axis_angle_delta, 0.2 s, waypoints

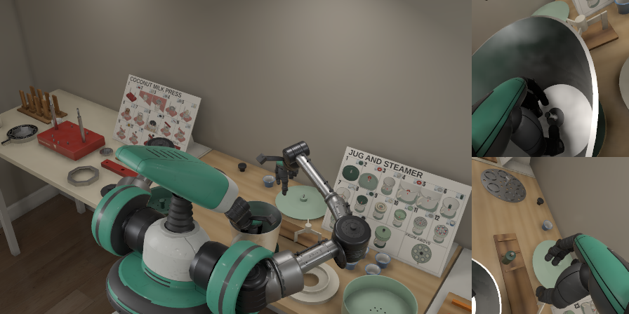R 571 2 195, 0 0 -100, 73 68 0, 44, tips 15 17 125, 24 76 126, 6 77 125, -10 40 66, -21 39 60. L 412 5 46, -9 -9 -99, -95 -28 11, 22, tips 17 -21 107, 17 -72 108, 6 -44 74, -10 -40 66, -22 -39 59. Base. Camera -666 -752 1234, 67 51 -54, 60 -80 -2

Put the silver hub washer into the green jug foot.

right position: 0.0 0.0 0.1; rotation: 0.62 0.39 -0.68 0.1; gripper: 4.4; thumb: 0.0 0.0 0.0; index: 0.0 0.0 0.0; ring: 0.1 0.0 0.0; little: 0.0 0.0 0.0
left position: 0.0 0.0 4.3; rotation: -0.10 -0.97 -0.22 0.1; gripper: 2.2; thumb: 0.0 0.0 0.0; index: 0.0 0.0 0.0; middle: 0.0 0.0 -0.1; ring: 0.0 0.0 0.0; little: 0.0 0.0 0.0
base: 0.0 -0.1 0.0
